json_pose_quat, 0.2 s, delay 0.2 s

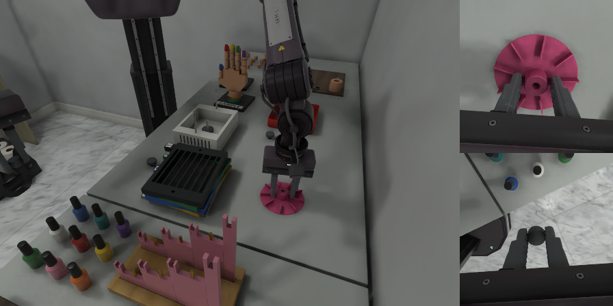R 532 -256 182, 0 0 -100, 56 -83 0, 21. L 605 287 24, 0 0 -100, -40 -92 0, 36. Base. Camera 1009 47 495, -76 20 -61, 25 97 0
{"right": {"position": [0.532, -0.256, 0.182], "rotation": [0.001, -0.956, -0.294, 0.000], "gripper": 0.021}, "left": {"position": [0.605, 0.287, 0.024], "rotation": [0.001, -0.979, 0.205, 0.000], "gripper": 0.036}, "base": [0.000, 0.000, 0.000]}

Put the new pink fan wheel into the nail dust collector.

{"right": {"gripper": 0.000}, "left": {"position": [0.606, 0.288, 0.024], "gripper": 0.000}}
